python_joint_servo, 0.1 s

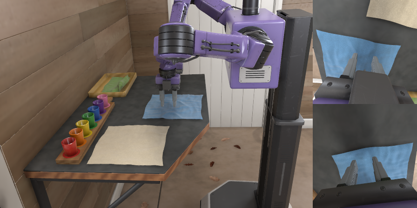R joints 128 24 48 125 -56 -62 9, 375 -76 59, 4 0 -100, -100 -1 -4, 41. L joints 112 41 61 128 70 82 -30, 372 108 57, 3 0 -100, 100 0 3, 40. Torso joints 750. Base. Camera 214 1135 540, 18 -89 -42, -98 -16 -8
right.servo_j([2.236, 0.415, 0.845, 2.178, -0.980, -1.086, 0.165])
right.gripper.move(0.041)
left.servo_j([1.960, 0.708, 1.072, 2.236, 1.222, 1.424, -0.528])
left.gripper.move(0.040)
torso.move(0.750)
base.move(0.000, 0.000, 0.000)

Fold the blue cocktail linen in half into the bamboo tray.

right.servo_j([2.201, 0.374, 0.845, 2.184, -0.995, -1.046, 0.194])
left.servo_j([1.938, 0.741, 1.042, 2.269, 1.209, 1.403, -0.520])
